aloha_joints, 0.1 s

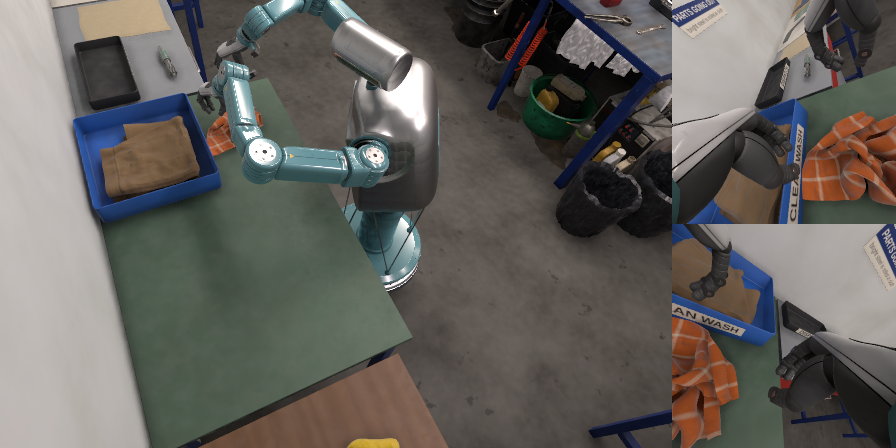R joints 127 36 -94 100 75 -77 64, 616 -139 976, 0 0 -100, 100 4 0, 21, tips 16 31 123, 21 65 125, 5 67 124. L joints 120 25 -86 91 76 -74 49, 619 45 974, 0 0 -100, -93 36 0, 21, tips 16 -30 123, 21 -65 124, 4 -67 124. Torso joints 151. Base. Camera 189 1041 1977, 0 -54 -84, -99 -13 8
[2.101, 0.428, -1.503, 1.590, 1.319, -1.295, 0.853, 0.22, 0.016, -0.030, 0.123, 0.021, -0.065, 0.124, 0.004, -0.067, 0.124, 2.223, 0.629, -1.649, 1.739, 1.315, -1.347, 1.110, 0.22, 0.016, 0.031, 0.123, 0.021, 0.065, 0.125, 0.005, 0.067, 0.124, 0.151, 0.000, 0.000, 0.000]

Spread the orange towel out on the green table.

[2.060, 0.486, -1.486, 1.615, 1.350, -1.237, 0.707, 0.22, 0.015, -0.028, 0.124, 0.021, -0.066, 0.125, 0.004, -0.067, 0.124, 2.218, 0.577, -1.668, 1.754, 1.273, -1.406, 1.275, 0.20, 0.015, 0.030, 0.124, 0.021, 0.066, 0.125, 0.004, 0.068, 0.125, 0.151, 0.000, 0.000, 0.000]
